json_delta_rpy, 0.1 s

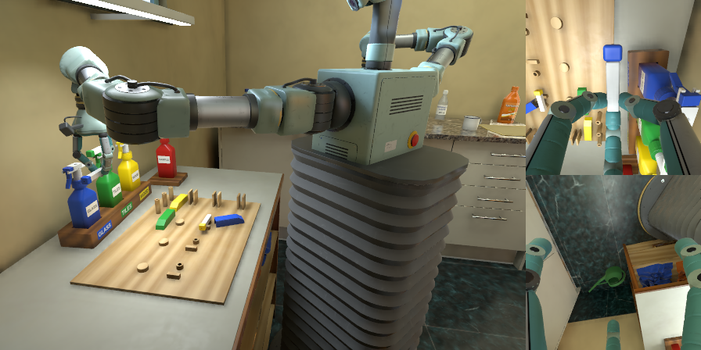R 307 -388 312, 0 0 -100, 0 100 0, 142, tips 0 -82 147, 71 41 147, -71 41 147. L 385 598 221, -3 2 -100, 29 96 1, 10, tips 0 14 147, 11 -8 147, -10 -6 146. Base. Camera -438 737 494, 73 -59 -36, -62 -78 2

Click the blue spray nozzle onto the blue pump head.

{"left": {"position": {"x": 15.8, "y": 6.5, "z": 11.0}, "rotation": {"roll": 0.5, "pitch": 0.1, "yaw": -0.1}, "grip": 0.00}}
